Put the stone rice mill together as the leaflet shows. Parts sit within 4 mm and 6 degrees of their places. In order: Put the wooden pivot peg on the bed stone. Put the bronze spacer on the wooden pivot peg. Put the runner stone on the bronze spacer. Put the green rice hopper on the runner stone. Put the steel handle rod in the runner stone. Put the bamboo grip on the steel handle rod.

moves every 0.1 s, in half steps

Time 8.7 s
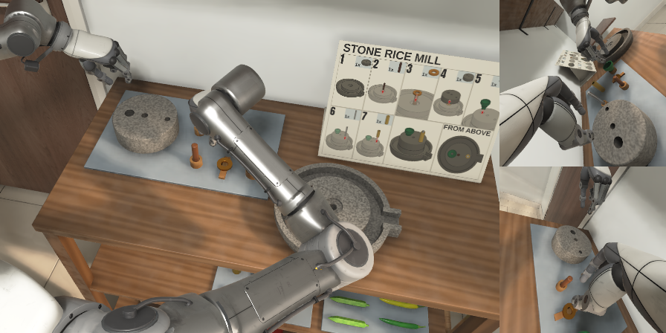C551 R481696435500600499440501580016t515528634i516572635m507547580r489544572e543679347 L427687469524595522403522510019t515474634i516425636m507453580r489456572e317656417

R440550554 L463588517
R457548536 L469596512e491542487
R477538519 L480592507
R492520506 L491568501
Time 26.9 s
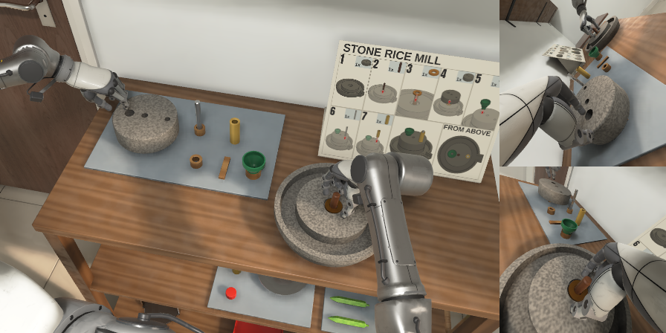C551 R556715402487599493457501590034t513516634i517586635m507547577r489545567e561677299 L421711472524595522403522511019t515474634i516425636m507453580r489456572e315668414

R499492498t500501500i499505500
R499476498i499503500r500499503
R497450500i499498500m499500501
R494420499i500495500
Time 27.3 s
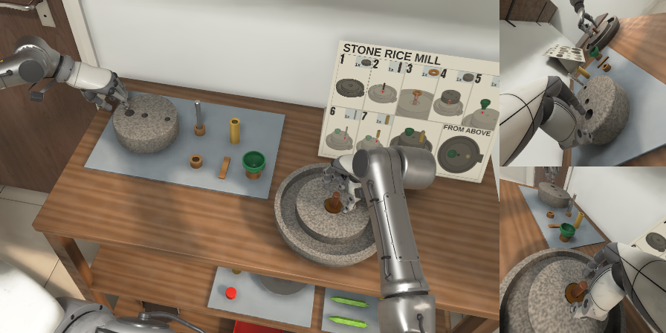C551 R556709402487599493457501590035t513517634i515588635m507547580r489543571e561675299 L421711472524595522403522511019t515474634i516425636m507453580r489456572e315668414

R477416512502498499500t500502500i500497500m500500501
R445436533503496500500t501505500i501495500
R418464550507488502500t501508500i500493500
R407484556512478503500t501509500i500490500
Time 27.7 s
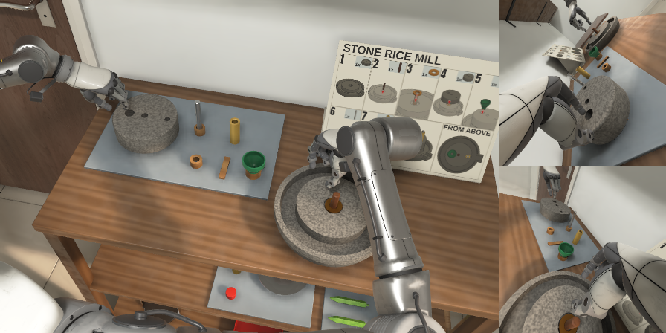C551 R544698410487599495451498587025t514523634i516581635m507547580r489543571e562672306 L421711472524595522403522511019t515474634i516425636m507453580r489456572e315668414

R404494555517474503500t501509500i500490500
R404500555517474503500t501508500i500489500
R402502556516476501500t500501499i501496499m500500499
R402506559514478502500t500498500i500499500m499500500
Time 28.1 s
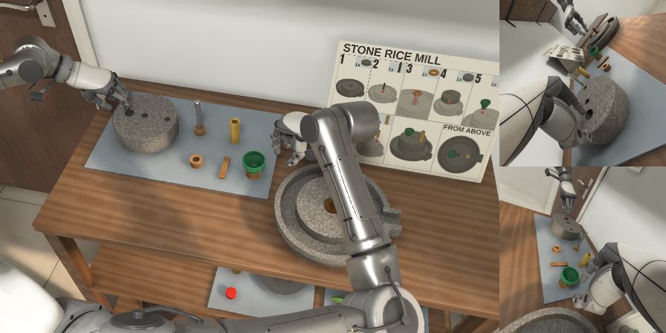C551 R524698423486599504436488576013t515530634i517571635m507547580r489543571e557678319 L421711472524595522403522511019t515474634i516425636m507453580r489456572e315668414

R402506559514480502500t500501500i500498500
R402506559514480502500
R404506558516480501500t500501500i500499500
R402506556514478502500t500505499i500495499m501500499r500500499
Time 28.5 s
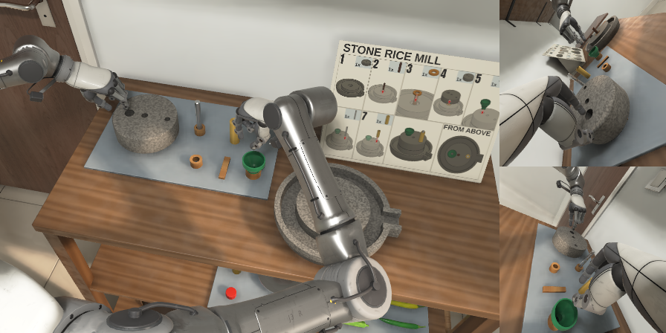C551 R503700436484598511426481564011t515531634i517570635m506547580r489543571e549683334 L421711472524595522403522511019t515474634i516425636m507453580r489456572e315668414

R402508556514478502500t500500501i500499500m501500500r500501500
R404506558514480502500t500501500i500499500r500501500
R404508558516478501500t500506499i501494499m500500499r500500499
R405508557517476503500t500501500i500501500m499500500r500499500
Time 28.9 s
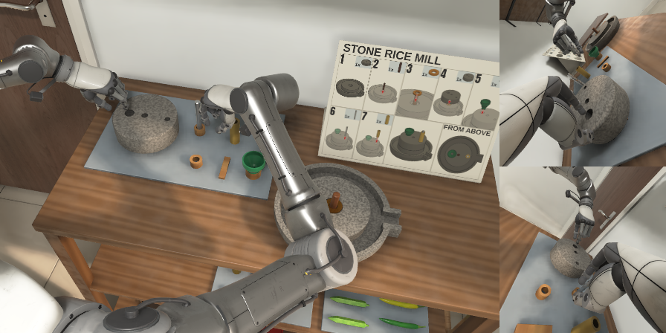C551 R483702449481597517416475549004t516535633i517565635m507547579r489544570e538686348 L421711472524595522403522511019t515474634i516425636m507453580r489456572e315668414

R413510551518474501500
R424512545518472501500i499504501m500500501r500500501
R429516545514478502500
R426526544508490501500t500499500
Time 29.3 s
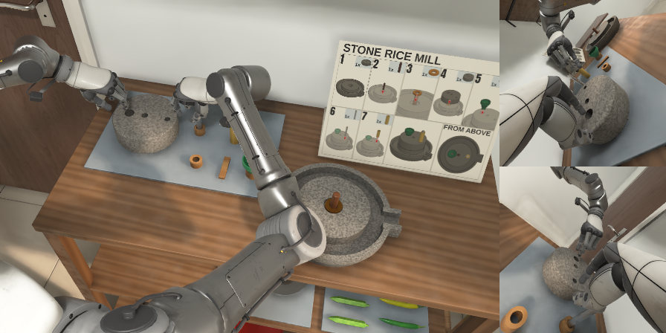C551 R466705460476594523410469531008t516533634i517569636m507547580r489543571e526687361 L421711472524595522403522511019t515474634i516425636m507453580r489456572e315668414

R438532538
R462532523
R484522509
R497510500
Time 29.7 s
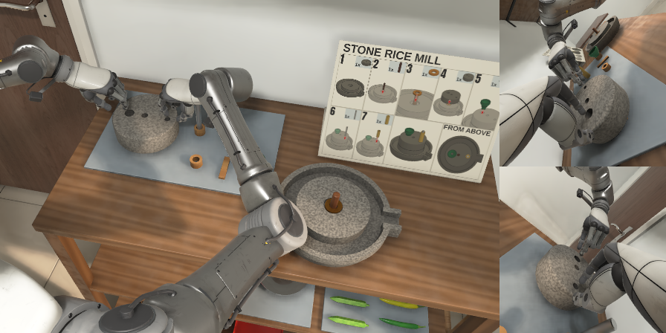C551 R459711465476594524410469530009t516533634i517569636m507547580r489543571e518688365 L421711472524595522403522511019t515474634i516425636m507453580r489456572e315668414

hold
hold
hold
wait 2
R505498496
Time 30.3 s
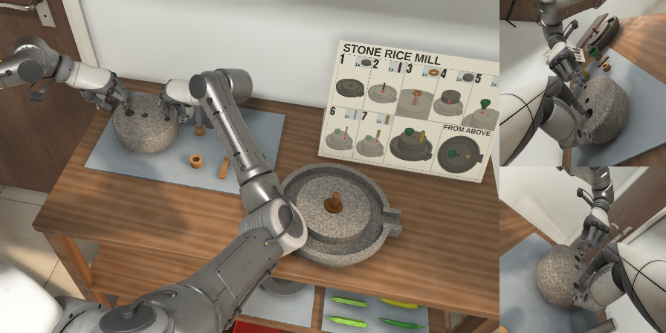C551 R459711465476594524410469531009t516533634i517569636m507547580r489543571e518689365 L421711472524595522403522511019t515474634i516425636m507453580r489456572e315668414

hold
hold
hold
R502508496 L504508499
R503518498498500501500 L510518500503502500500
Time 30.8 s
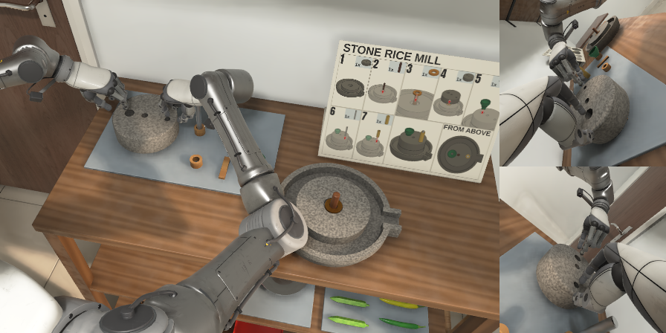C551 R459712464476594524410469531009t516533634i517569636m507547580r489543571e518689365 L421711472524595522403522511019t515474634i516425636m507453580r489456572e315668414

R503522498 L507524500
R500520497 L504524499
R500518497 L500520497
R500518497 L500518497
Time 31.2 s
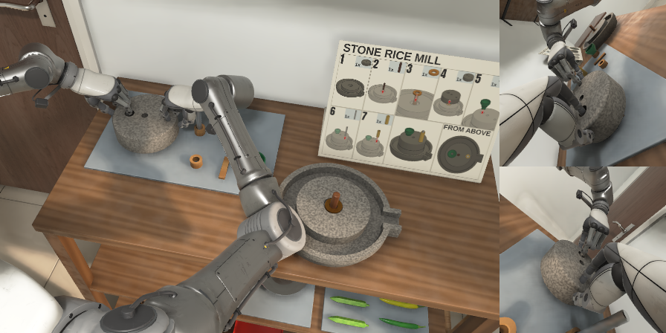C551 R459716465475594523410469531010t516533634i516570636m507547580r489543571e517691364 L422717473524594522403522512019t514474634i516425636m507453580r489456572e316671413

R502518496 L500516497
R502516496i500498499 L500514497
R502510496i500497499 L500508497
hold
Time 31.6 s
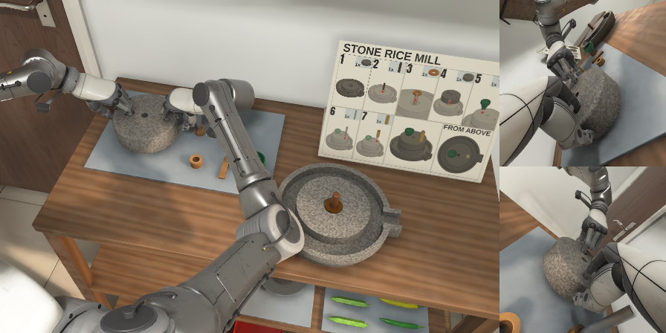C551 R459719465475594524410468531010t516533634i516571636m507547580r489543571e516692364 L422720472524594523403522512019t514474634i516425636m507453580r489456572e317673413

Ri501496499
Ri501495499
R499506496t500501500i500498500 Lt500496500i500503500
R498504497t500504500i500499500 L503498498t501493500i500507500
R496504498 L508498497t500498500
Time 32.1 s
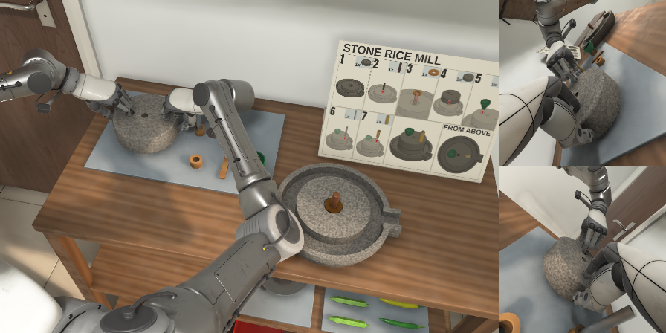C551 R459719465475594524410468531008t516535634i516570636m507547580r489543571e516692364 L422720472524594523403522512016t515473635i516430636m507453580r489456572e317673413

R493504500t500504500 L510496497i501507499
R490504503t501504500i500501500 L513498498i501508499
R488504504i500502500 L513498498i501506500
R486504505t500501500 L513498498t502485497i501506498r500500499
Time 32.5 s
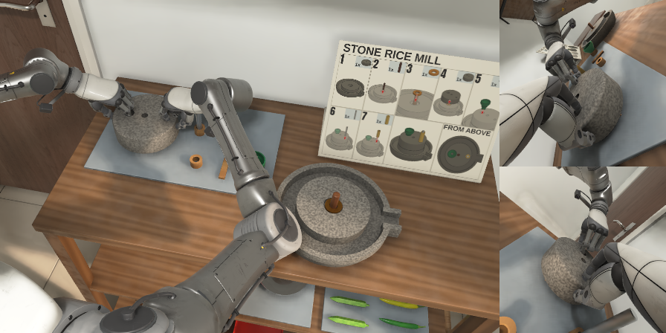C551 R458718465475594524410468531003t516537635i517565634m507547580r489543571e515691365 L424720472524594523403521512018t514479635i517437636m507453580r489456572e318673414

R485504506t501514495i501490497m500500499r500500499 L513500498t504466491i503519492m500500497r500500497
R481504509t504531487i504478491m500500496r500500497 L513500498t506453483i507531482
R481504509t506544477i506470484r500500497 L513500498499502498500t507449480i507533481m500500496r500500497
R483504507t506543478i506471483m500500496r500500497 Lt507449480i507531482m500500497r500500497
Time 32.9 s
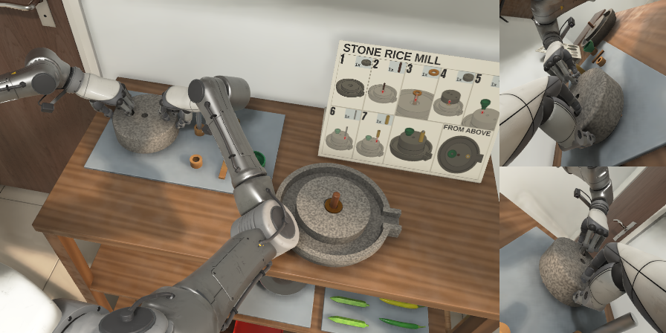C551 R457718466476594523410469531003t516534635i518559633m507547576r489544568e514691366 L424720472523595522403521511017t514479635i518440634m507452576r489456568e319673414

Rt506543478m500500497r500500497 Lt507450480m500500497r500500497
Rt506543478m500500497r500500497 L512500496t507450480i507531482m500500497r500500497
Rt506544478i506473484m500500497r500500497 Lt507450480m500500497r500499497
Rt506544478m500500497r500501497 Lt507450480m500500497r500499497
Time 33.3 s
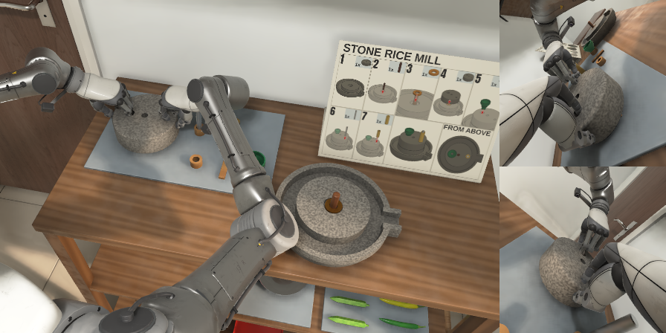C551 R457718466476594523410470531003t516534635i518558633m507547573r489544565e514691367 L424720472522595522403520511017t514479635i518440634m507452572r489456564e319673414

Rt506544478m500500497r500501497 Lt507450480m500500497r500499497
Rt506544478m500500497r500501497 Lt507450480m500500497
Rt506544478m500501497r500501498 Lt507450480i507531481m500500497r500499498
Rt506544478 L512498496t507450480m500499498
R486496505t506544478r500502499 L512492496t507450480r500499499
